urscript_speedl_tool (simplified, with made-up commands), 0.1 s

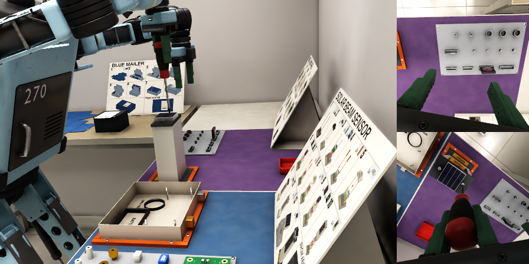R -104 83 1059, 3 100 2, -60 0 80, 29. L -63 189 1292, 1 100 1, 43 -1 90, 75. Base. Camera 428, -2 28 96, 100 9 0

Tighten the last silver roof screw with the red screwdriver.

right: speedl(in_tool([0.001, 0.000, 0.021, 0.01, 0.00, 0.25]), a=5)
right: rq_move(254)
left: speedl(in_tool([0.000, 0.000, 0.000, 0.00, 0.00, 0.00]), a=5)
left: rq_move(80)
set_base([0.000, 0.000, 0.00])
